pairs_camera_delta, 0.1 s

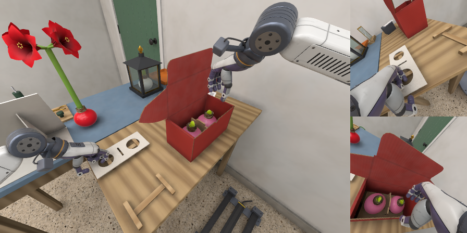R 146 -82 467, 0 77 64, -31 -61 73, 51, tips 15 14 124, 21 79 126, 4 80 125, -13 80 121, -28 81 109. L -303 196 519, 6 85 53, -71 41 -58, 25, tips 16 -19 107, 17 -75 107, 6 -43 74, -10 -40 66, -21 -39 59. Base. Head -4 40. Camera 1296, 0 -77 -64

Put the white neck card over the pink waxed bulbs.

R: position x=-3 y=+1 z=-2 grip=+4 thumb thumb_x=+0 thumb_y=-5 thumb_z=+0 index index_x=+0 index_y=+6 index_z=+0 middle middle_x=+0 middle_y=+6 middle_z=+0 ring ring_x=+0 ring_y=+6 ring_z=+0 little little_x=+0 little_y=+5 little_z=-1 | L: position x=+0 y=-3 z=-2 grip=+1 thumb thumb_x=+0 thumb_y=+0 thumb_z=+0 index index_x=+0 index_y=+0 index_z=+0 middle middle_x=+0 middle_y=+0 middle_z=+0 ring ring_x=+0 ring_y=+0 ring_z=+0 little little_x=+1 little_y=+1 little_z=+0 | base forward=+0 left=+0 turn_left=+0.0 | head pan=+0.1 tilt=-0.1
